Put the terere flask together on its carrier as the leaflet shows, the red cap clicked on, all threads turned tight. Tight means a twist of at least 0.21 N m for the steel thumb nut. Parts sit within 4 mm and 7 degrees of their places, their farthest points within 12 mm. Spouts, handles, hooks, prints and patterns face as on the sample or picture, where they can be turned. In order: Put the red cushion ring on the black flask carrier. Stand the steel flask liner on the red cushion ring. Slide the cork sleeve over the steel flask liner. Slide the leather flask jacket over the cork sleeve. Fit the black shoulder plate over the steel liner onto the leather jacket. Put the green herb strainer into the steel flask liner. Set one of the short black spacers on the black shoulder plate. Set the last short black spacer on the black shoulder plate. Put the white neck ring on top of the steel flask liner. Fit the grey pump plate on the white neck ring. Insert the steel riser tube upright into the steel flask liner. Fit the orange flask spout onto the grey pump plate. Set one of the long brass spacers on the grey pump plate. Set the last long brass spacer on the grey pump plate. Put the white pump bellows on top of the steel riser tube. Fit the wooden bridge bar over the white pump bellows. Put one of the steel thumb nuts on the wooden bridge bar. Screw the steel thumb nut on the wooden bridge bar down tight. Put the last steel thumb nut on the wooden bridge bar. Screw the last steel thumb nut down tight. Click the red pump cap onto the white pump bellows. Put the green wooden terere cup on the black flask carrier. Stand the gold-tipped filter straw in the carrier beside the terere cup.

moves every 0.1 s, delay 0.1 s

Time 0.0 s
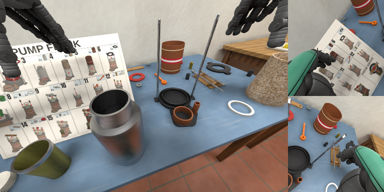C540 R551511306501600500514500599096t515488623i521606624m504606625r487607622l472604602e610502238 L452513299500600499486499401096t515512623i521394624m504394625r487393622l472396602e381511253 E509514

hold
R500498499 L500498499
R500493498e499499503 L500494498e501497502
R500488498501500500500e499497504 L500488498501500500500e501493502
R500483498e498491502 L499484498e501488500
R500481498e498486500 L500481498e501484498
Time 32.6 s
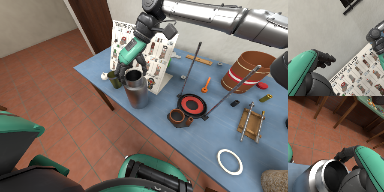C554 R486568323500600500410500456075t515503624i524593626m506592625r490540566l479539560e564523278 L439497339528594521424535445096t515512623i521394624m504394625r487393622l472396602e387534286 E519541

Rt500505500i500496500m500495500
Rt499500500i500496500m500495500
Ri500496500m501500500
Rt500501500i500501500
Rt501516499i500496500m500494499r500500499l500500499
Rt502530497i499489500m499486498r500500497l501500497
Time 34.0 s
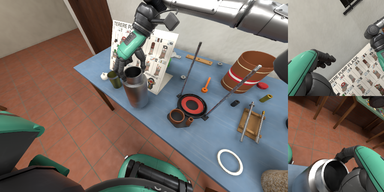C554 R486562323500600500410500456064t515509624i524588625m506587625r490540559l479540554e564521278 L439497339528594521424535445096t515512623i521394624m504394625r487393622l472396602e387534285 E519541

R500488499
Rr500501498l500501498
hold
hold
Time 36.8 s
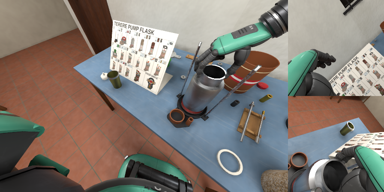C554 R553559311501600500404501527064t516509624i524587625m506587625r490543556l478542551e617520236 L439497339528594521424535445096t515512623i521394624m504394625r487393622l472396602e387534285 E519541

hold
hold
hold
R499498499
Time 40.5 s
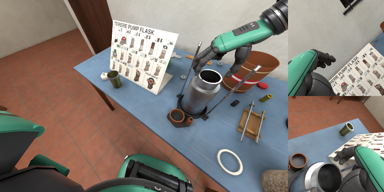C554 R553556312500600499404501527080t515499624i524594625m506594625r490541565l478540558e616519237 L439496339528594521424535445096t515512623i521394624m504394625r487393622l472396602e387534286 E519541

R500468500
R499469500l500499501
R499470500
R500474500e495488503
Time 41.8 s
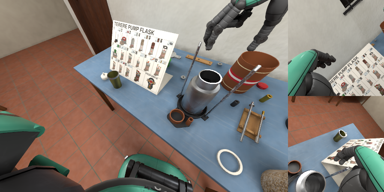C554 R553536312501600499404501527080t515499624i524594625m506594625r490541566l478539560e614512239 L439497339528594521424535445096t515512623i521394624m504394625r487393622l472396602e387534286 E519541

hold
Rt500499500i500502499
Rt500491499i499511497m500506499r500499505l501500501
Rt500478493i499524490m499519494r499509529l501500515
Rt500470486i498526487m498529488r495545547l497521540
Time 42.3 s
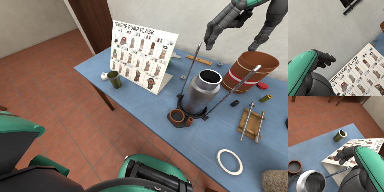C554 R553536312501600499404501527085t515497624i524598624m506595625r490540567l478539560e614512239 L439497339528594521424535445096t515512623i521394624m504394625r487393622l472396602e387534286 E519541

Rt501475484i498523486m498527485r495575535l490560539
Rt498487489i499513490r499573509l490582507
Rt500495494m499508494
Ri500502498r502516493l500526483
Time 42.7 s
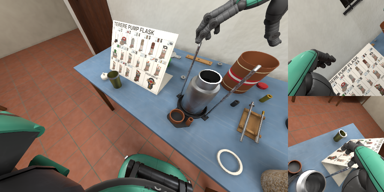C554 R553536312501600499404501527096t515465609i521628609m504627610r485609614l470596604e614512239 L439497339528594521424535445096t515512623i521394624m504394625r487393622l472396602e387534286 E519541

R500500500t501499499r501510495l501508492
R503500495t500501500i499500501r500504499l501502498
R509500485t499507505i499496503m500497501
R518499471t499502501i500499501m500499500
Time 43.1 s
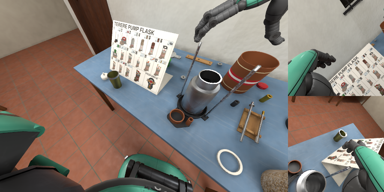C554 R553536312501600499404501527096t516464607i521630607m504630608r488629606l470623586e614512238 L439497339528594521424535445096t515512623i521394624m504394625r487393622l472396602e387534285 E519541

R527499457t500507505i500496502m500497501
R532499448t500498500i500500501m500500502
R534499444t500502501i500499501m500500501
R535499443t500509505i500494503m500497501
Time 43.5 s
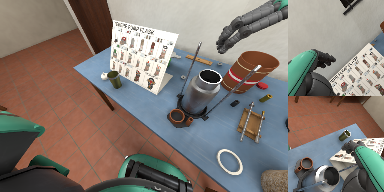C554 R563536296500600500404500527096t515470611i521626609m504628609r487628607l470623586e621517222 L439497339528594521424535445096t515512623i521394624m504394625r487393622l472396602e387534285 E519541

R535500443499499500500t500498498i501500500m500499501
R535500443t500495497i500502499
R535499443
R535503444
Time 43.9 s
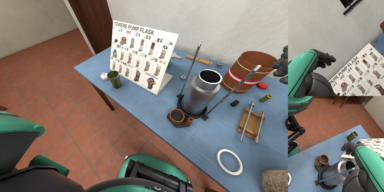C554 R578536272500600500404500526096t515469610i521626610m504627611r487628607l470623586e623525198 L439497339528594521424535445096t515512623i521394624m504394625r487393622l472396602e387534286 E519541

R534510445e486524449
R532520447e481528451 Le502501503
R530531451e475529454
R527538456
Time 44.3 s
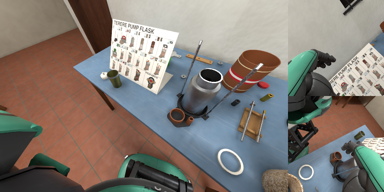C554 R591539248500600500404500526096t515467609i521627610m504627611r487628607l470623586e617534175 L439496339528594521424535445096t515512623i521394624m504394625r487393622l472396602e387533286 E519541

R525543459
R519540469e472509467
R511534483e480498477
R504523494e489493487
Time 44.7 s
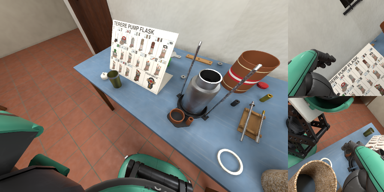C554 R601557232500600500403500526096t515467609i521627610m504627611r487628607l470623586e604542158 L439496339528594521424535445096t515512623i521394624m504394625r487393622l472396602e387534286 E519541

R501510498
hold
hold
hold
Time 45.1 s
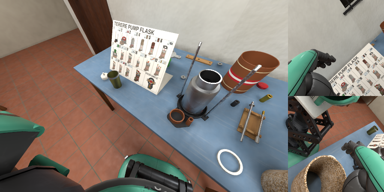C554 R602563230500600499403500526096t515467609i521627610m504627611r487628607l470623586e601541155 L439497339528594521424535445096t515512623i521394624m504394625r487393622l472396602e387534286 E519541

R499509501
R498518501
R499522500
R499520500
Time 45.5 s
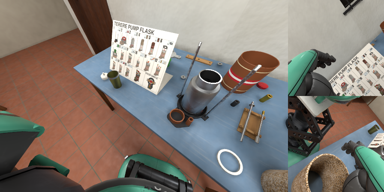C554 R602568231500600499403500526096t515466609i521627610m504627611r487628607l470623586e600541154 L439497339528594521424535445096t515512623i521394624m504394625r487393622l472396602e387534286 E519541

R499518500
R500515500
R500509500
R500503500
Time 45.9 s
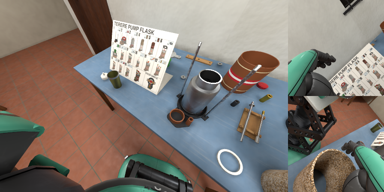C554 R602575231500600499403500526096t515466609i521627610m504627611r487628607l470623586e599541152 L439497339528594521424535445096t515512623i521394624m504394625r487393622l472396602e387534286 E519541

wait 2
Rt500505504i500496504m500495504r500496504l502495505
hold
Ri500495504m500495504r500495504l501496504
Rt500502502i500494505m500495504r500494504l500497503
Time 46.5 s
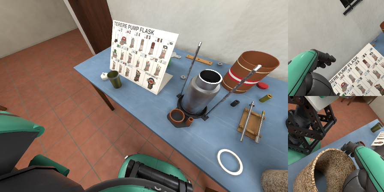C554 R602575231500600499403500526096t515470612i521624613m504624614r488625610l471619591e599541152 L439497339528594521424535445096t515512623i521394624m504394625r487393622l472396602e387534286 E519541

Ri500494504m500495504r500494504l500497503
Rt500501501i500498501m500495504r500495504l500496503
Rt500502501m500495503r500496503l500496503
Rt500504502m500495503r500495503l500496504
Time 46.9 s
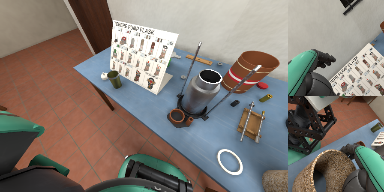C554 R602575231500600499403500526096t515473614i521618617m504618619r488618615l472615594e599541152 L439497339528594521424535445096t515512623i521394624m504394625r487393622l472396602e387534286 E519541

Rt500505503m500495503r500494503l500495504
Rt500505503m500495503r500495503l500494504
Rt500504503m500499500r500496503l500495503
Rt501503501i500498501m500498500r500499501l501500500
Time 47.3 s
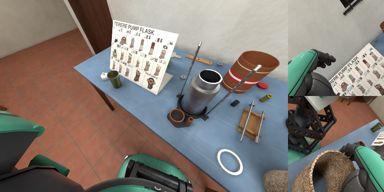C554 R602575231500600499403500526096t515477617i521619616m504613622r488612619l472608599e599541152 L439497339528594521424535445096t515512623i521394624m504394625r487393622l472396602e387534286 E519541

Rt501510503i500494502m500496500l500502499
Rt500516505i500491504m500493502
Rt499516505i500492504m500491502
Ri500492504m500488503r500499501l500498501
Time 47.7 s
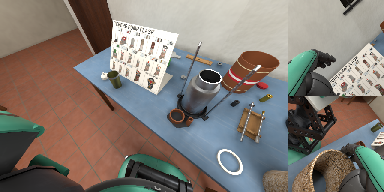C554 R602575231500600499403500526096t516482619i521615618m504614622r488611620l472608599e599541152 L439497339528594521424535445096t515512623i521394624m504394625r487393622l472396602e387534286 E519541

R500495500t499516504i500491504m501487503r500497501l500498502
R500486500
R500478500r500495501e504503504
R500475500
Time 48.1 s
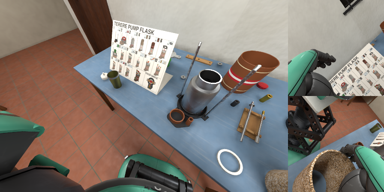C554 R602572231500600499403500526096t515483620i521615618m504613622r487610620l471607601e599540152 L439497339528594521424535445096t515512623i521394624m504394625r487393622l472396602e387534286 E519541

R500481500t498515504r500497501
R500491500
hold
hold
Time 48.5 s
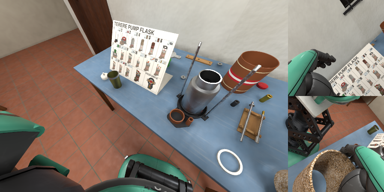C554 R602565231500600499403500526096t516483620i521615618m504613622r487610620l472606601e601541154 L439497339528594521424535445096t515512623i521394624m504394625r487393622l472396602e387534286 E519541

R496489502502500498500
R493477506504500496500t497514503i499491503r501497501
R488461511506499493500
R485450515508499491500e517497519
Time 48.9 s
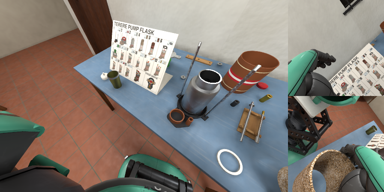C554 R600559233504600503403503526096t515483620i521615618m504613622r487610620l472606601e601541155 L439497339528594521424535445096t515512623i521394624m504394625r487393622l472396602e387534286 E519541

R482443517509500490500e522495526
R482441517510500490500
R482439517510500489500
R481440517510500489500t497513503m501486503r501496501
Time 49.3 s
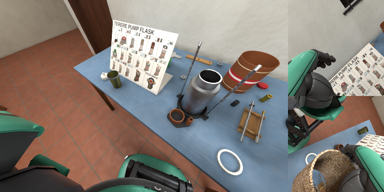C554 R594535240519597516405514526096t515483620i521615618m504614622r487610620l472606601e610538164 L439496339528594521424535445096t515512623i521394624m504394625r487393622l472396602e387534286 E519541

R480441518510500490500
R478443520509500490500
R473447525508500491500
R467453530507500493500e506459562
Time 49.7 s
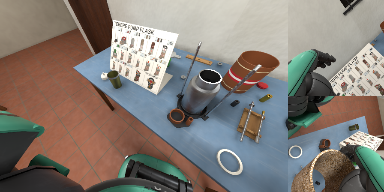C554 R586510249534590528408526529096t515483620i521615618m504613623r488610620l472606601e620526185 L439496339528594521424535445096t515512623i521394624m504394625r487393622l472396602e387534286 E519541

R460462534505500495500t496512503e497458559
R456470537503500497500e490460555
R454478541501499499500e485465553
R455484544498498501500e480468550
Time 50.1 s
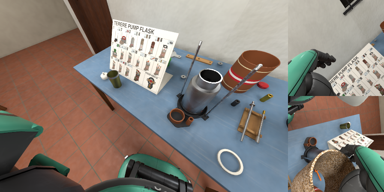C554 R569495263540586533410530531096t515482620i521614618m504613623r488609620l472606601e620508210 L439496339528594521424535445096t515512623i521394624m504394625r487393622l472396602e387534286 E519541

R462488550494495505500
R472491557489491509500
R484494563484486513500i498491503m500486502r502495502
R494497565481484515500
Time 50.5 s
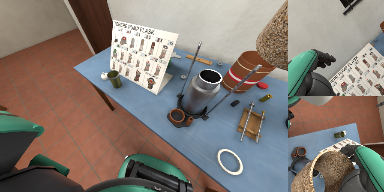C554 R554491285529592525405525518096t514482620i521614618m504613623r488609620l472606601e611498232 L439496339528594521424535445096t515512623i521394624m504394625r487393622l472396602e387534286 E519541

R500501561481484515500e466501548
R502504554482485513500e460498543
R502509541487489510500e467499531
R501518524492493506500e484505518
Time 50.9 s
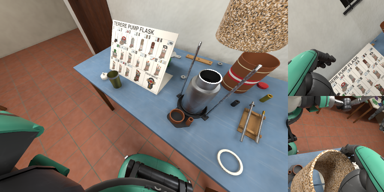C554 R553491308505600502400505492096t514482620i521614618m504613623r488609621l472606601e596497253 L439496339528594521424535445096t515512623i521394624m504394625r487393622l472396602e387534286 E519541

R502517510497497503500t498512503
R502509502
hold
hold
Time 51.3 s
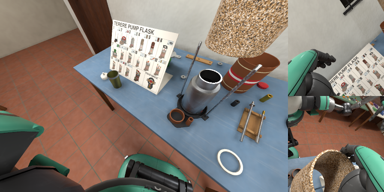C554 R553497313500600497401500488096t515482620i521614618m504613623r488609621l472606601e592500258 L439496339528594521424535445096t515512623i521394624m504394625r487393622l472396602e387534286 E519541

hold
hold
R500509499
R500519499501500500500
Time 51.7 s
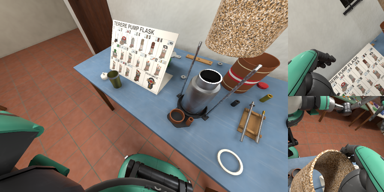C554 R553497313501600498401500488096t515482620i521614618m504613623r488609621l472606601e593500258 L439496339528594521424535445096t515512623i521394624m504394625r487393622l472396602e387534286 E519541

R500529499
R500535499502500500500
R500540498
R500539498502500500500t498512503i499491504r501494502e519521489
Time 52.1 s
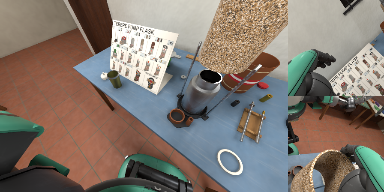C554 R553510312501600500401501488096t515482620i521614618m504613623r488609621l472606601e599507256 L439496339528594521424535445096t515512623i521394624m504394625r487393622l472396602e387534286 E519541

R500536498e516517489
R500530498501500501500
R500522499m500486503r501496501
R499514500
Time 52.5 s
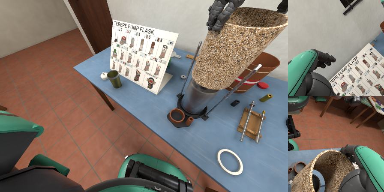C554 R553525312501600501401501488096t515482620i521614619m504613623r488609621l472606601e606515252 L439496339528594521424535445096t515512623i521394624m504394625r487393622l472396602e387534286 E519541

R499510500
R500508500
Rr502495501
R500501499
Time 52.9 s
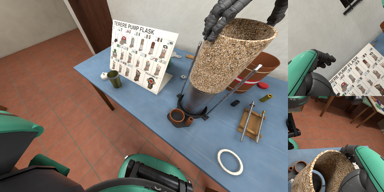C554 R553529312500600501401501488096t515482620i521614619m504613623r487609621l472606601e608518251 L439496339528594521424535445096t515512623i521394624m504394625r487393622l472396602e387534286 E519541

hold
Rr502494502
R500500500
R500504499
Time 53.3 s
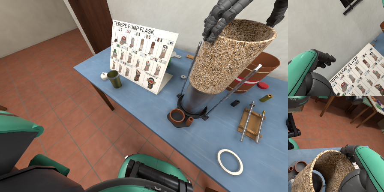C554 R553529312500600501401500488096t515482620i521614619m504613623r488609621l472606601e608518251 L439496339528594521424535445096t515512623i521394624m504394625r487393622l472396602e387534286 E519541

R500509497
R500510498
R500508499
hold
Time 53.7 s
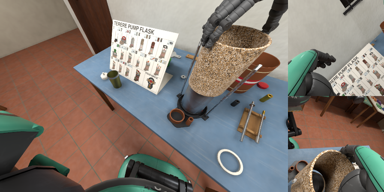C554 R553533311500600501401500488096t515482620i521614619m504613623r488609621l472606601e609520250 L439496339528594521424535445096t515512623i521394624m504394625r487393622l472396602e387534286 E519541

hold
hold
R500508500
R500518500
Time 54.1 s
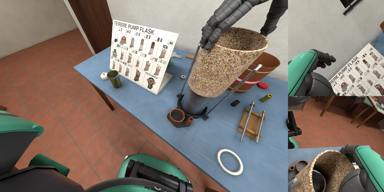C554 R553534311500600501401500488096t516482620i521614619m504613623r488609621l472606601e609521250 L439496339528594521424535445096t515512623i521394624m504394625r487393622l472396602e387534286 E519541

R500526500t496513503m501486502r502495501e505509495
R500529500e505510495
R500531500499500500500e505512494
R501532500r502494502e504513496
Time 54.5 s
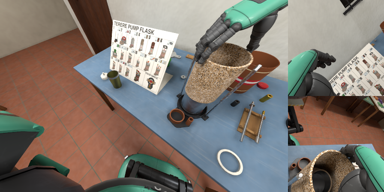C554 R553545311500600501401500488096t515482620i521614619m504613623r488609621l472606601e611524248 L439496339528594521424535445096t515512623i521394624m504394625r487393622l472396602e387534286 E519541

R501531501e504513495
R500531500e504513495
R500529500e503512495
R500528500e502511497
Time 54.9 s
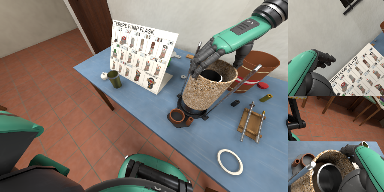C554 R553559311500600500401500488096t515482620i521614619m504613623r488609621l472606601e612530246 L439496339528594521424535445096t515512623i521394624m504394625r487393622l472396602e387534286 E519541

R500523500r501495501e502508497
R500518500
R500508500
hold
